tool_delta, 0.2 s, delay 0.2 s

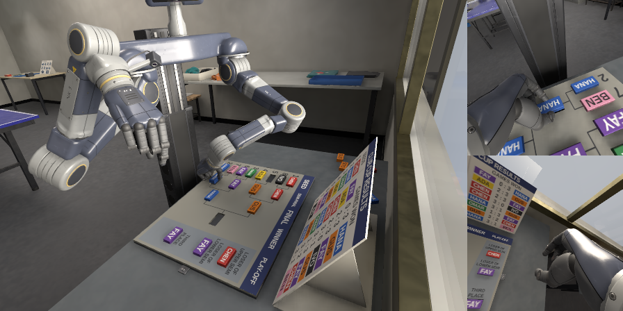R -171 211 451, 0 100 0, 71 0 -70, 17, tips 15 24 124, 15 69 125, 7 43 74, -10 40 66, -22 39 60. L -115 525 884, 19 93 33, 87 0 -49, 11, tips 16 -28 124, 16 -64 125, 6 -45 63, -10 -43 56, -22 -41 51. Base. Camera 546, -3 44 90, 100 7 0

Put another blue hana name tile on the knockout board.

R500500500500500500499t500501500i501499500m500500500r500500500l500500500 L498500504501500498489t500494499i500506499m500501501r500500500l501501501 B500500500
